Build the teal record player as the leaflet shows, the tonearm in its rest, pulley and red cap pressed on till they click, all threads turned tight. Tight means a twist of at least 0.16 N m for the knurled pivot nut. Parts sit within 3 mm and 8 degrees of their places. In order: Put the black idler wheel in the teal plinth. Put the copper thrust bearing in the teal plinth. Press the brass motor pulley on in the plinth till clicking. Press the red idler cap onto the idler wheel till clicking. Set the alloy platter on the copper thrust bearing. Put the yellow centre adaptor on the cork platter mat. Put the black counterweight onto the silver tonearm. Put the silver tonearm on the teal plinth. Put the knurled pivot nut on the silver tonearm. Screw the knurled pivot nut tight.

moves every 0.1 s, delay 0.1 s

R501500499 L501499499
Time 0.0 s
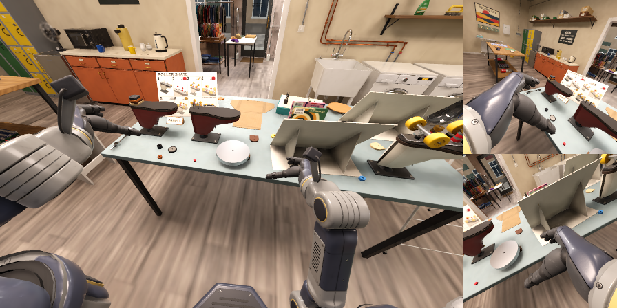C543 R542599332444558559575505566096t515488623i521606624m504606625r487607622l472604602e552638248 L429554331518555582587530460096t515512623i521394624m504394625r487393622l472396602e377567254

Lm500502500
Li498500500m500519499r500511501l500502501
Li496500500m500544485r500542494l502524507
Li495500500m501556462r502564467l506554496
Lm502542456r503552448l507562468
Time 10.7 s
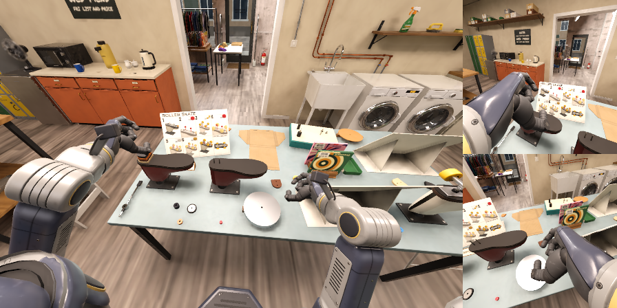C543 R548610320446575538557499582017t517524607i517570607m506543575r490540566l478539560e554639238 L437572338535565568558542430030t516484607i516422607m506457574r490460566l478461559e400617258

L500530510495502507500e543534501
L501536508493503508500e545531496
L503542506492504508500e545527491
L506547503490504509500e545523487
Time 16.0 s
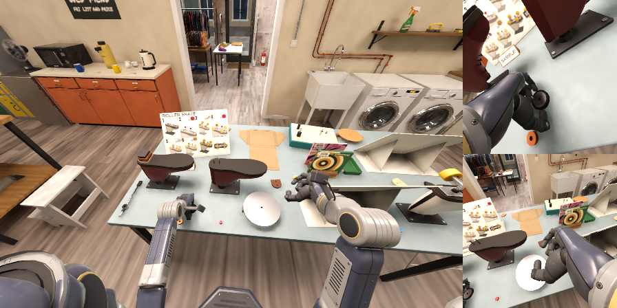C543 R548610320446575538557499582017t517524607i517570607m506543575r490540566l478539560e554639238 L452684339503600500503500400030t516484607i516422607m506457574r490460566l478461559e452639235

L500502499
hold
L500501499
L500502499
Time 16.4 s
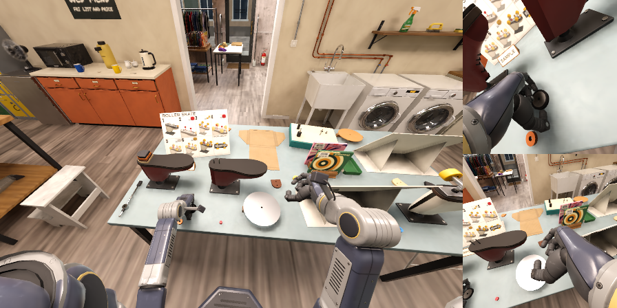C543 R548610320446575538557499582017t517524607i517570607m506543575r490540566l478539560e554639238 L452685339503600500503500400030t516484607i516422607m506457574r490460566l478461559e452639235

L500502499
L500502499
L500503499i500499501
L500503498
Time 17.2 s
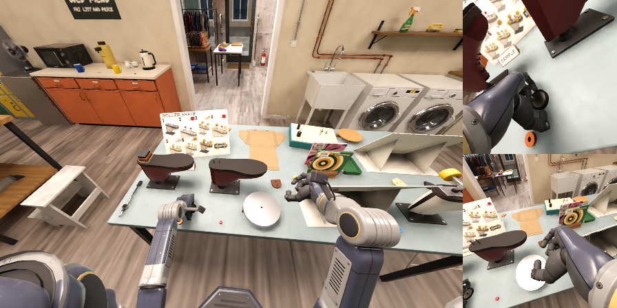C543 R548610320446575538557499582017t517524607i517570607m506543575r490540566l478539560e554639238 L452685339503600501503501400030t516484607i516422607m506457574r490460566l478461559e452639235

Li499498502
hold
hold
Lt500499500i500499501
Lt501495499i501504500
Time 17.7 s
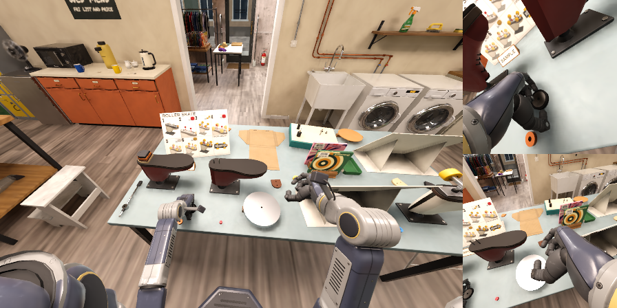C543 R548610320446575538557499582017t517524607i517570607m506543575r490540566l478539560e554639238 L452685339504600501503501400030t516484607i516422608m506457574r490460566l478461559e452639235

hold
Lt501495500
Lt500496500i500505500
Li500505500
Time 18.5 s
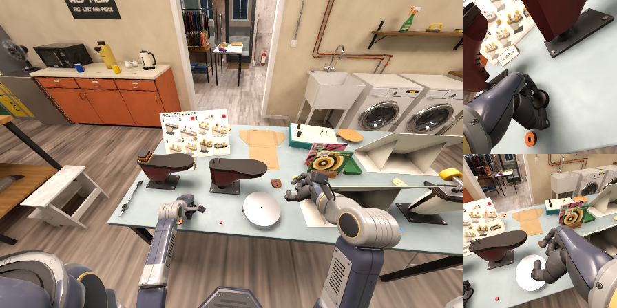C543 R548610320446575538557499582017t517524607i517570607m506543575r490540566l478539560e554639238 L452686339504600501504501400022t516482607i517432607m506457574r490460566l478461559e452639235

Li500504501
L500502498i501504501
Li501504501
Li500504501
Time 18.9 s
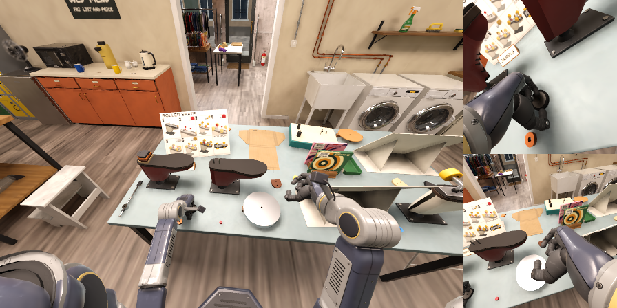C543 R548610320446575538557499582017t517524607i517570607m506543575r490540566l478539560e554639238 L451686339503600501504501400021t516482607i518436607m506457574r490460566l478461559e452639235

Lt500497500i500501500
Lt500494499i500503499m500500498r500500498l501500498
Lt501490498i501506497m500500497r500500497
Lm500500497l501499497
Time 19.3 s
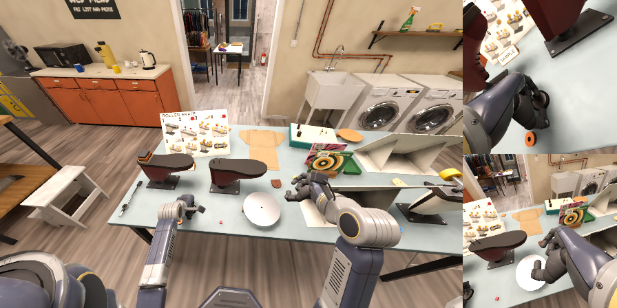C543 R548610320446575538557499582017t517524607i517570607m506543575r490540566l478539560e554639238 L452686339504600501503500400014t516477607i518440606m506457572r490460564l479461558e452639235

Lt501492498i501506499m500500497r500500497
Lt501494499i501505500m500500497r500500497l501500498
L500501499t501494499i501504500m500500497l500500498
L500502499t501494499i501505500m500500497r500500497l500500498
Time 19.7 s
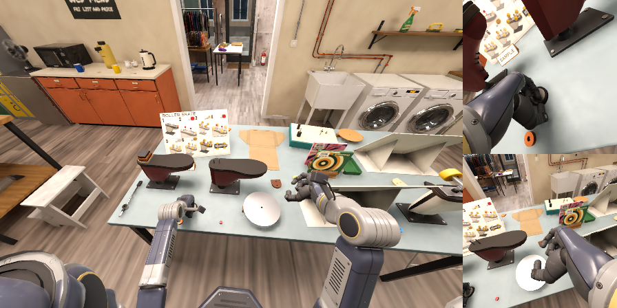C543 R548610320446575538557499582017t517524607i517570607m506543575r490540566l478539560e554639238 L452686339504600501503500400002t517469605i520448604m506457568r490460561l479460555e452639235

Lt500494498i500504500m500500497l500500498
L500502499t500495498i500504500m500500497r500499497l500499498
Lt500495498i500504500l500499498
Lt500495498i500504500m500499498r500499498l500499498
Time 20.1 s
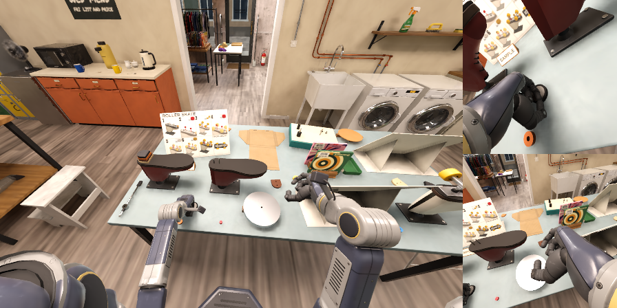C543 R548610320446575538557499582017t517524607i517570607m506543575r490540566l478539560e554639238 L452686339504600501504501400000t518464604i520452604m506457565r490459558l478459553e452639235

Lt501495498r500499498
Lt501494498i501505499l500499499
L500503499t501493498m500499499r499499499
Lt501493497i501506498r499498499
Lt501492497
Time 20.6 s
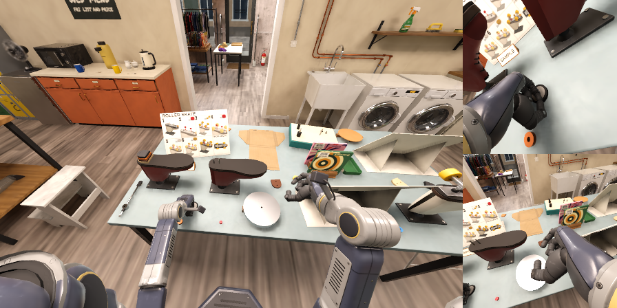C543 R548610320446575538557499582017t517524607i517570607m506543575r490540566l478539560e554639238 L452686339504600501504501400000t518464606i520453605m506455563r490457556l478458551e452639235

hold
L500500498
L500494498
L500487496t500495498i500502499m500500501r500500501l500500501
L499481492t499506502i498488502m500500502r501503503l501502503
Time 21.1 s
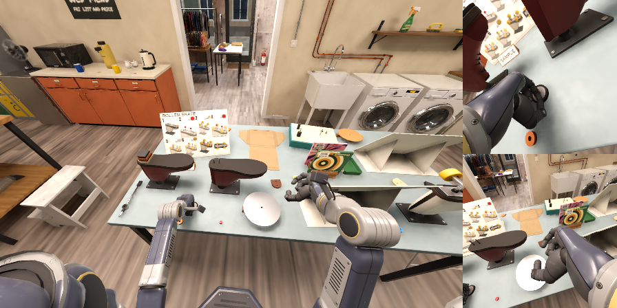C543 R548610320446575538557499582017t517524607i517570607m506543575r490540566l478539560e554639238 L452683338504600500503500400000t518463606i520453606m506455563r490457556l478458551e452639234

L500481489t498517502i497475502m500501507r501503506l501501505
L500484490t498520502i496472502m500501510r500501505l500502504
L500490493i498480500r500500504l500501503
Lt499508499m500500505r500500502l500500502
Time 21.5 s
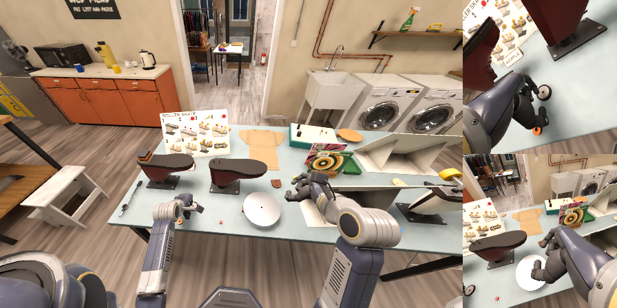C543 R548610320446575538557499582017t517524607i517570607m506543575r490540566l478539560e554639238 L452677335503600501504500400026t516482608i516425608m506457572r490459562l478460556e454638232

Lr500500502l500500502
Lr500500502
Lt501500500r500500502l500500502
Lr500500502
Lr500500502l501500501
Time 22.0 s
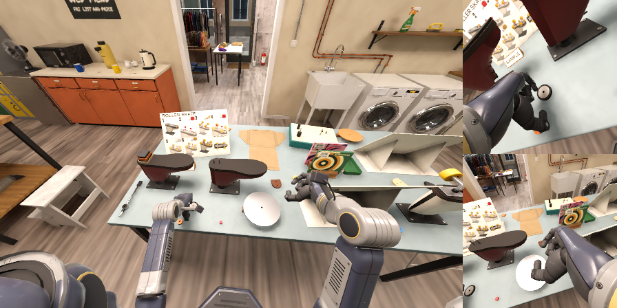C543 R548610320446575538557499582017t517524607i517570607m506543575r490540566l478539560e554639238 L452677334503600500504500400030t516484607i516422608m506456574r490460565l478460559e454638232

Ll501501501
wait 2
L501505506
L502511513
L502513516
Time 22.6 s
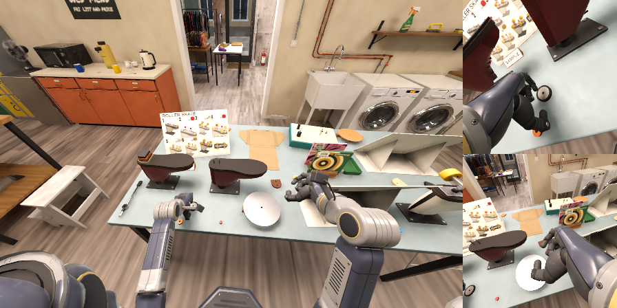C543 R548610320446575538557499582017t517524607i517570607m506543575r490540566l478539560e554639238 L452679337503600500503500400030t516484607i516422608m506456574r490460566l479461560e453638233

L502513515
L502513509
L501511503500500500500
hold
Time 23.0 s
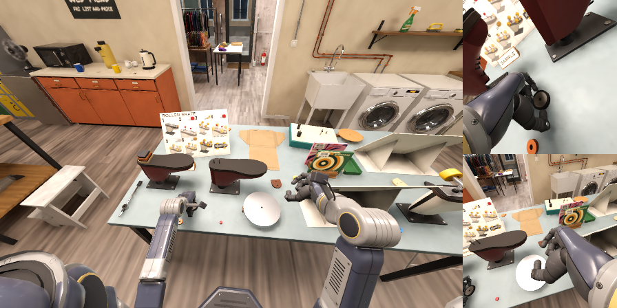C543 R548610320446575538557499582017t517524607i517570607m506543575r490540566l478539560e554639237 L453685342503600500503500400030t516484607i516422608m506456574r490460566l479461560e449639238

L500501499
Li499499500
hold
Lt500497499i500504500
Lt500496499
Lt500495499i500505500
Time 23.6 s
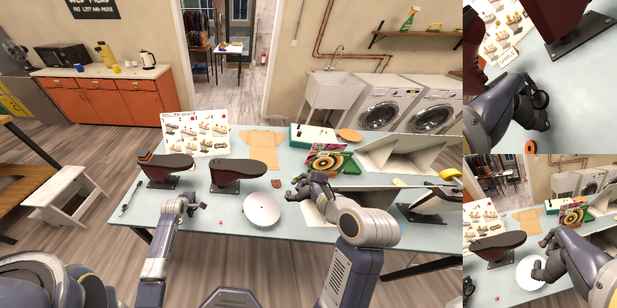C543 R548610320446575538557499582017t517524607i517570607m506543575r490540566l478539560e554639238 L453685342503600500504500400028t516483607i516423607m506456574r490460566l479461560e449639238

Lt501495500i501505501
Li501505500
Li500505500
Li500505500
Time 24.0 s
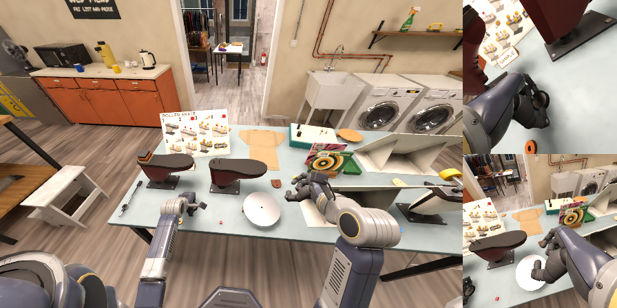C543 R548610320446575538557499582017t517524607i517570607m506543575r490540566l478539560e554639238 L453685342503600500504500400020t517478606i517430607m506456574r490460566l479461560e449639238

Lt500499500i500504501
L500501499t500497500i500504501
L500502499t500496500i500504501
Lt500496500i500505500
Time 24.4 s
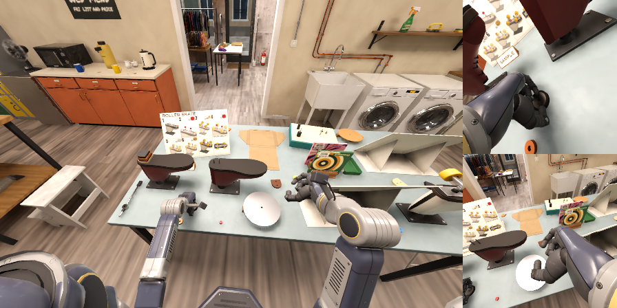C543 R548610320446575538557499582017t517524607i517570607m506543575r490540566l478539560e554639238 L453685342503600500504500400015t517476606i517435607m506456574r490460566l479461560e449639238

L500503498t500496500i500505500
Lt500496500i500505500
Li500504501
Lt500497500i500504501
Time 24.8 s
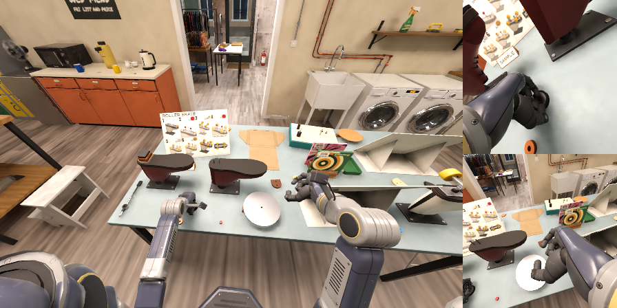C543 R548610320446575538557499582017t517524607i517570607m506543575r490540566l478539560e554639238 L453686342503600500504500400008t517471606i518440607m507456574r490460566l479461560e449639238

Lt500496500i500504501
Lt500496500i500504500
Lt500496500i500504500
Lt500496500i500504500
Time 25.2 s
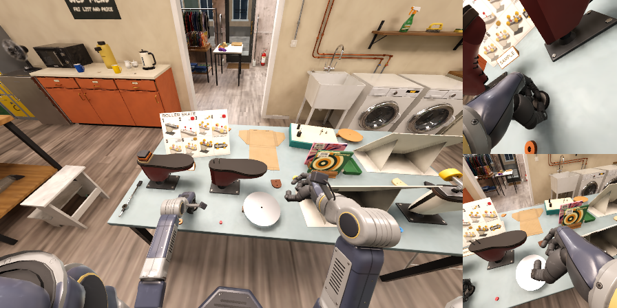C543 R548610320446575538557499582017t517524607i517570607m506543575r490540566l478539560e554639238 L452685342504600501504500400001t517466606i519445607m507456574r490460566l479461560e449639238

Li500504501
Lt500497501
Lt500497501
Lt500496500
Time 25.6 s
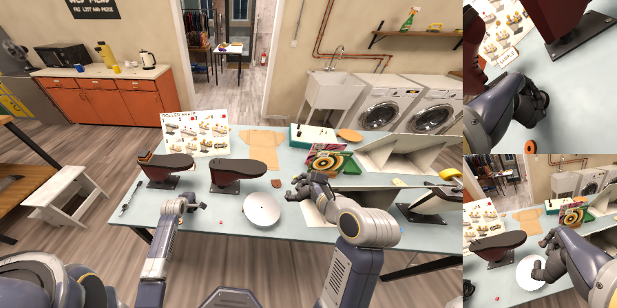C543 R548610320446575538557499582017t517524607i517570607m506543575r490540566l478539560e554639238 L452686342504600500504500400000t517463606i519449607m507457574r490460566l479461560e449639238

Lt501496500
Lt501496500
Lt501499499i501502499
Lt501496497i501505497m500500498r500500498l500500498
Lt501493496i501508496m500500497r500500497
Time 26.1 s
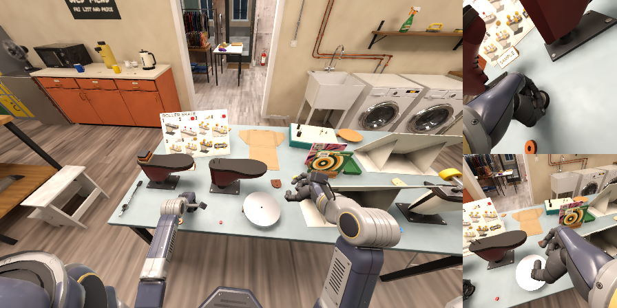C543 R548610320446575538557499582017t517524607i517570607m506543575r490540566l478539560e554639238 L452686342504600500504500400000t517460606i520449607m507456574r490460566l479461559e449639238

Lt501493496m500500497l501500497
Lm500500497r500500497
Lm500500497r500500497l501499497
Lm500500497
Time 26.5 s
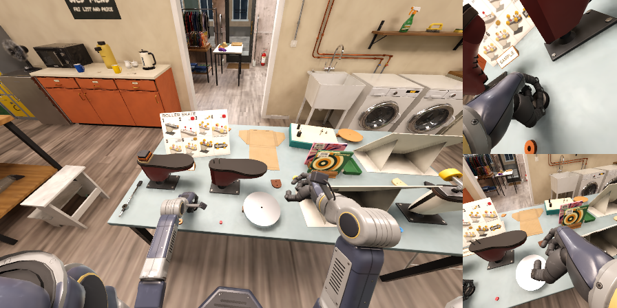C543 R548610320446575538557499582017t517524607i517570607m506543575r490540566l478539560e554639238 L452686342503600500504500400000t517460605i523451606m507456570r490460563l479461557e449639238

L501501499t501493497m500500497r500500497l500500498
L501500499m500500497l500500498
L501496498m500500497r499500497l500500498
L501489497i498504497
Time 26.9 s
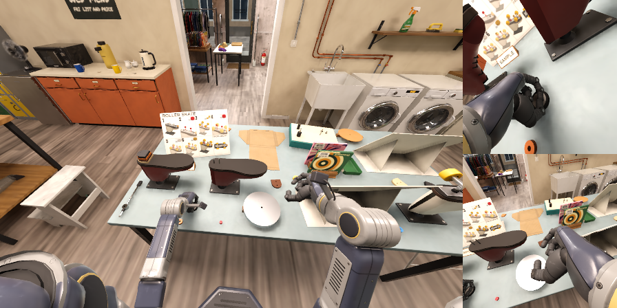C543 R548610320446575538557499582017t517524607i517570607m506543575r490540566l478539560e554639238 L453685342504600500504500400000t517459606i523451607m507456566r491460559l479460554e449639238

L500483495t501500500i497498499m500500501r499500500l500500501
L500482491t499513503i496485502m500500506r500501503l501501502
L501484490t497522502i496475501m500499507r500500505l500501505
L501487491t498522502i496475501m500500506
